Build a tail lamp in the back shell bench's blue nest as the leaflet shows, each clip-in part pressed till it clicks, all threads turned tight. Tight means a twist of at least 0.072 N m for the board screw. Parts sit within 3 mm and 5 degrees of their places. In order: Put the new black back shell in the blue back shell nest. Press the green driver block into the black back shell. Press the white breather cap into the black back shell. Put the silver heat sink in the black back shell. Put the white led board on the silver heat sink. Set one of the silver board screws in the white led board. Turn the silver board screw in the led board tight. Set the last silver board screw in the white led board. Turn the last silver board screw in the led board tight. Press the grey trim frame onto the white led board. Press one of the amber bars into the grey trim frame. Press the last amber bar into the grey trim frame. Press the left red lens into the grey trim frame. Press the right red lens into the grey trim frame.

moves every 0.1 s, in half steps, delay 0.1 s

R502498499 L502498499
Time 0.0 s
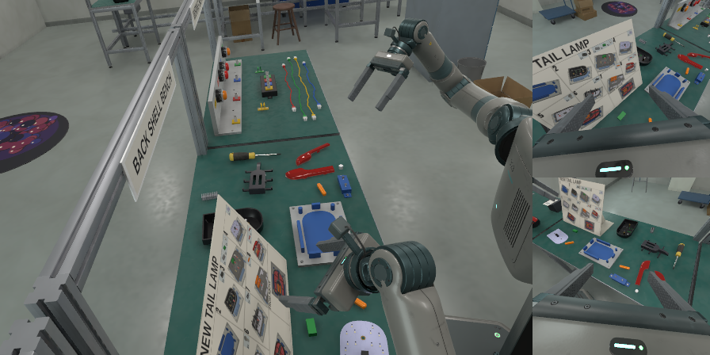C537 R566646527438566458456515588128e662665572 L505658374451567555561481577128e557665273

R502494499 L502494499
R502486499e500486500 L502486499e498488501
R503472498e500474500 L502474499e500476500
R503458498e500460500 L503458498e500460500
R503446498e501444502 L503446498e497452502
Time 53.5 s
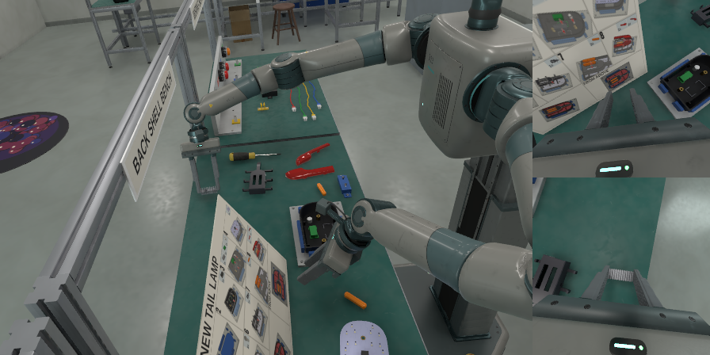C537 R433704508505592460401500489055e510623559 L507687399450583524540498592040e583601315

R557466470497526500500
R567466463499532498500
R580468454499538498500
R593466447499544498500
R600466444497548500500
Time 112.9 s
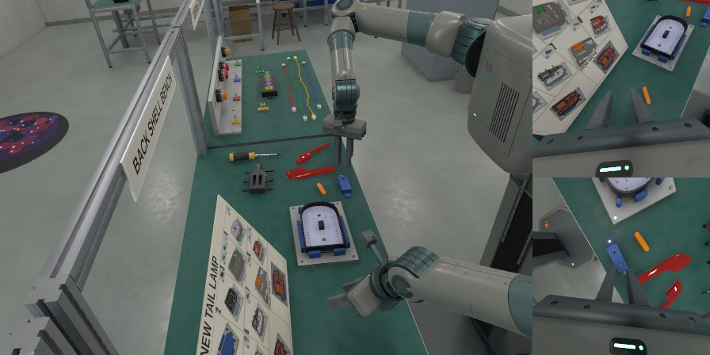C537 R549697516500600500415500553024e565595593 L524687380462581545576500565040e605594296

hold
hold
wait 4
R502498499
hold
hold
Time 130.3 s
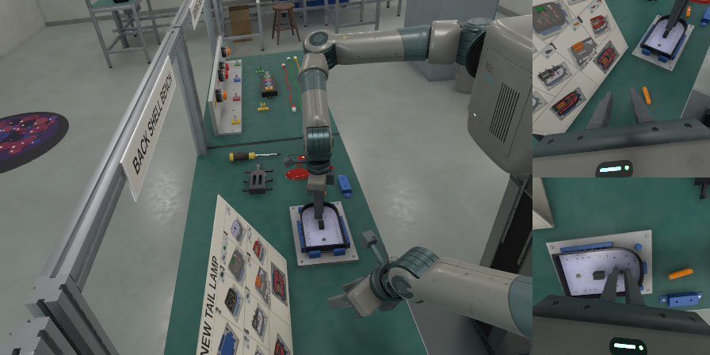C537 R523707469500600500512500599016e536606546 L524687379462581545576500565040e605594296

R501498502500366500500e497484492
R501498502500366500500
R501498502500364500500
R504498502502364499500
R501498502502366499500e496486488
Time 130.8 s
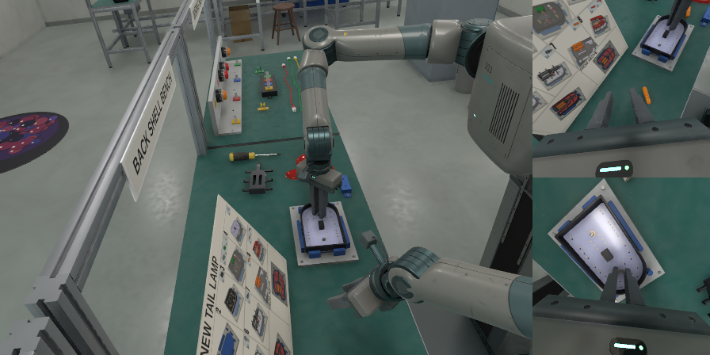C537 R523707469499600500420499560016e535602544 L524687379462581545576500565040e605595296

R501498502500366500500
R501498502500366500500
R504498502500366500500
R502498503502366499500e498488490
R501498502502366499500
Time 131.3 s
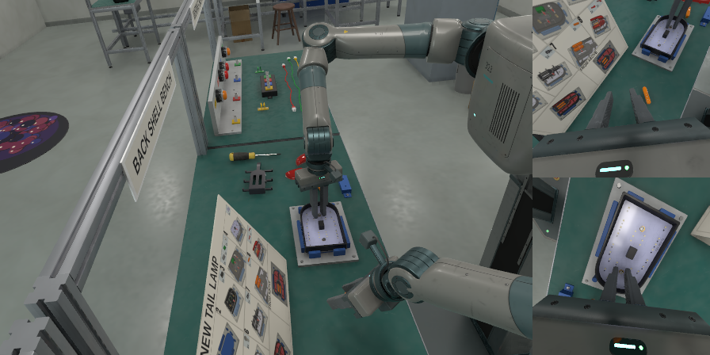C537 R523707469499600500408499461016e535600543 L524687379462581545576500565040e605594296

R501498502500366500500
R501498502500366500500
R502498503500366500500e499490491
R502498503502366499500
R504500502502366499500
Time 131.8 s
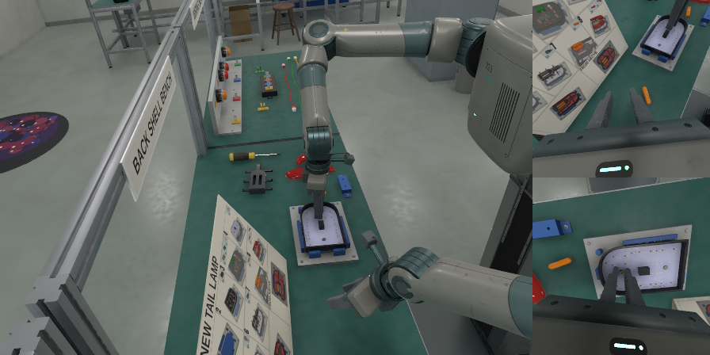C537 R523707469499600500488500401016e535597542 L524687379462581545576500565040e605594296

R503498500500366500500e498494494
R501498502500364500500
R501498502500364500500
R501500502500372500500
R501498502500412500500
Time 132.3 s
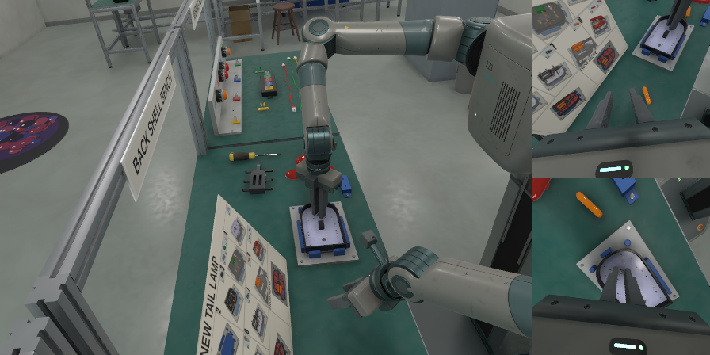C537 R523707469500600500580500440016e535595541 L524687379462581545576500565040e604594296

R501498502
Re499496491
hold
R502498503500500500500
hold
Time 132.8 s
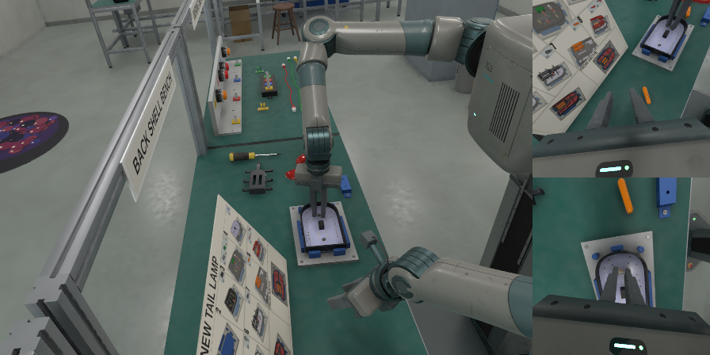C537 R523707469500600500597500474016e534594540 L524687379462581545576500565040e605594296

hold
R503498500500546500484
R503498500500592500500
R501498502500624500500
R501498502498632501500e501508504
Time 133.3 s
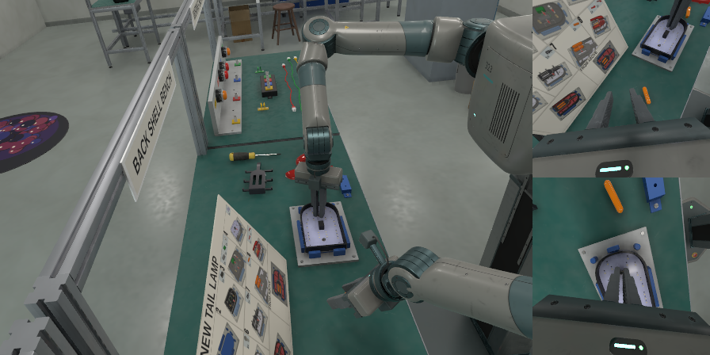C537 R523707469500600500588500452008e534595540 L524687379462581545576500565040e605594296

R501498502498634501500
R501498502500634500500
R501498502500634500500
R501498502500636500500e500508500
R502498503498636501500
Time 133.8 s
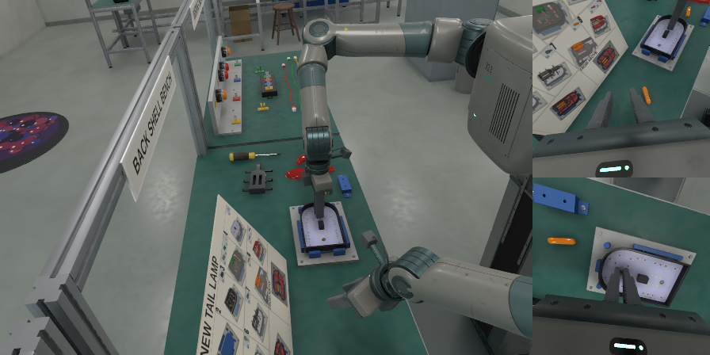C537 R523707469500600500504500400008e535597541 L524687379462581545576500565040e605595296

R502498503498634501500
R504498502500634500500
R503498500500634500500e500514503
R503498500500634500500
R501498502500634503500
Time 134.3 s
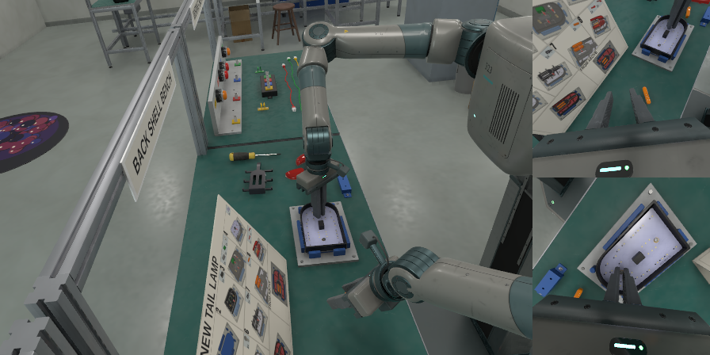C537 R523707469500600500415500447008e535599543 L524686379462581545576500565040e605595296

R501498502500634503500e501510504
R501498502498634501500
R501498502500634500500
R502498503500634500500e502514506
R502498503500636500500
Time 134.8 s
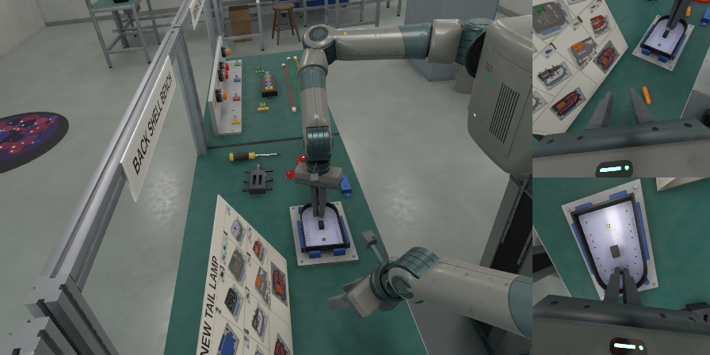C537 R523707469500600500411500546008e535602544 L524687379462581545576500565040e605594296

R501498502500636503500
R503498500500634503500e502514506
R501498502501634502500
R501498502500634500500e501514502
R501498502500634500500
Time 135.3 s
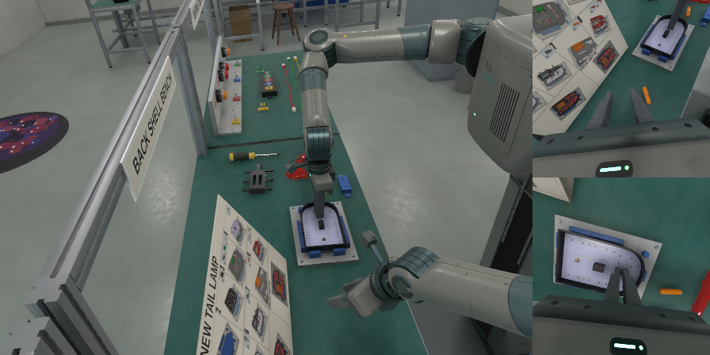C537 R523707469500600500496500600008e536605545 L524687379462581545576500565040e605594296

R502498503498634501500
R504498502498634501500e502516503
R504498502498634501500
R503498500500626500500
R501498502500588500500
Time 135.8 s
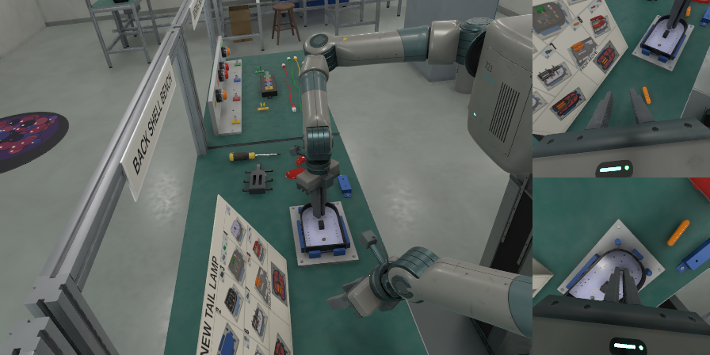C537 R523707469500600500584500554008e537609547 L524687379462581545576500565040e605594296

R501498502500544500500
hold
hold
hold
R503498500500454500510e498490497
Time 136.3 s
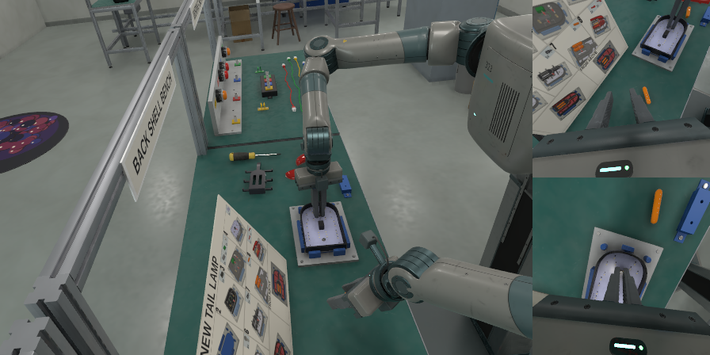C537 R523707469500600500598500518008e537611547 L524687379462581545576500565040e605594296

R503498500500408500508
R501496502500376500500
R502498503500368500500e496482491
R502498503500366500500
R501498502500366500500
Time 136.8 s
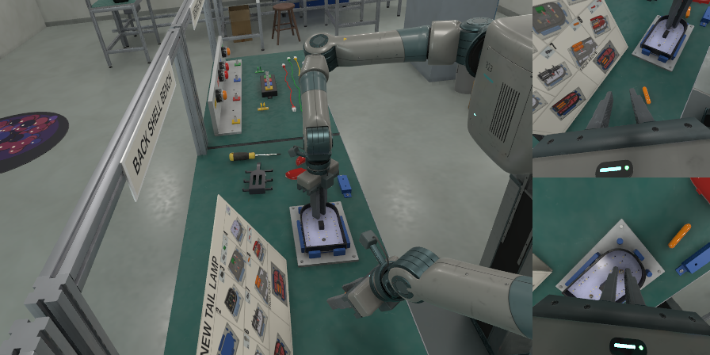C537 R523707469500600501568500574016e536608546 L524687379462581545576500565040e605594296

R503498500500366500500e497486492
R503498500500366500500
R502498503500366500500e497482492
R502498503500366500500
R501498502500366500500
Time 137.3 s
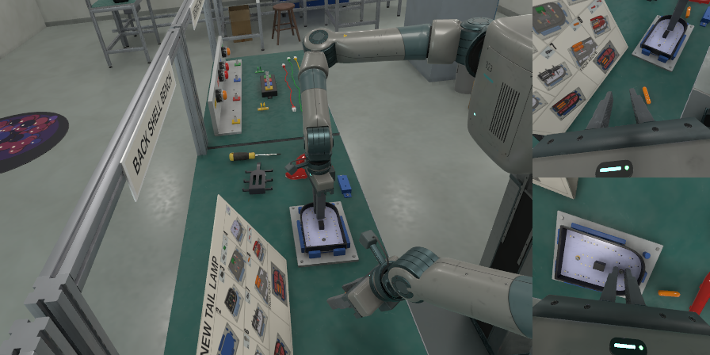C537 R523707469500600500470499595016e536604545 L524687379462581545576500565040e605594296

R501498502500366500500
R501498502500366500500e496484488
R502498503500366500500
R504498502502366499500
R504500502502366499500
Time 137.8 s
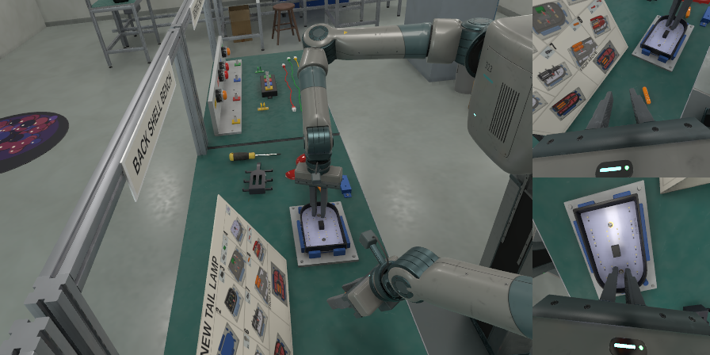C537 R523707469499600500403499522016e535600544 L524687379462581545576500565040e605594296

R501498502500364500500
R501498502500366500500e498490490
R501498502500366500500
R501498502502366499500
R501498502502366499500
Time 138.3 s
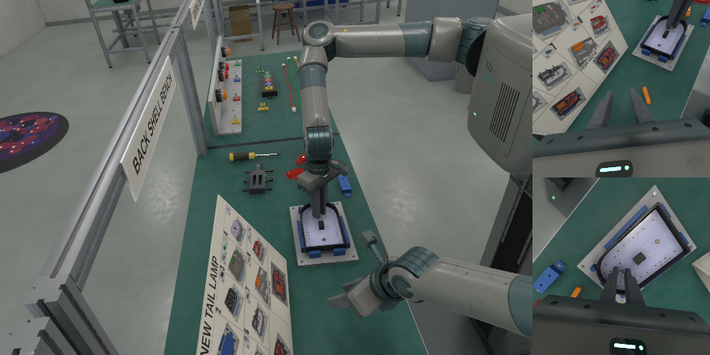C537 R523707469499600500432500427016e535598542 L524686379462581545576500565040e604594296

R501498502500366500500e499488491
R501498502500366500500
R502498503500366500500
R503496500500366500500
R504498502500366500500e499492491
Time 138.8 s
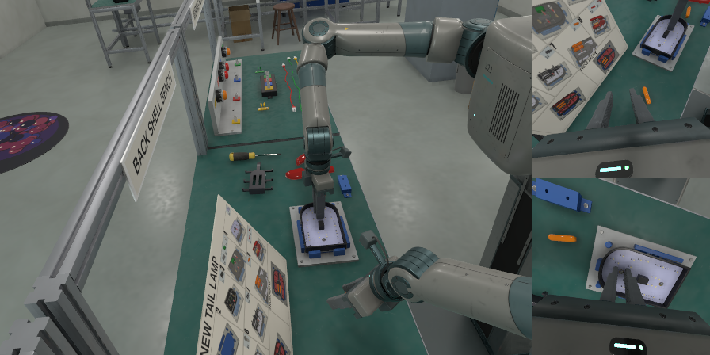C537 R523707469500600500529500404016e535596541 L524687379462581545576500565040e605595296

R502500503502364499500
R501498502502372499500
R501498502500412500500
R501498502500456500500
hold
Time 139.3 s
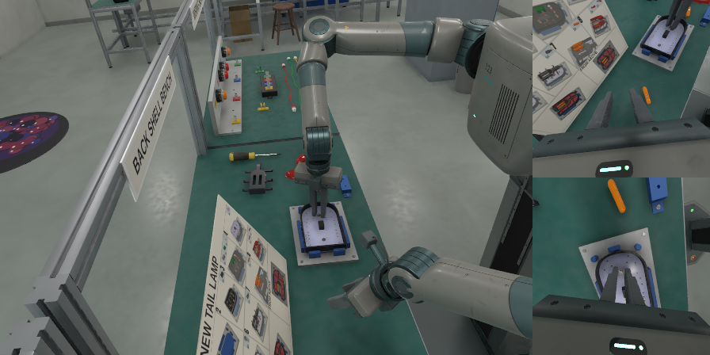C537 R523707468500600500595500469016e534595540 L524687379462581545576500565040e605595296

hold
hold
R504498502498548501484
R504498502498594501500e500504503
R502498503500626500500
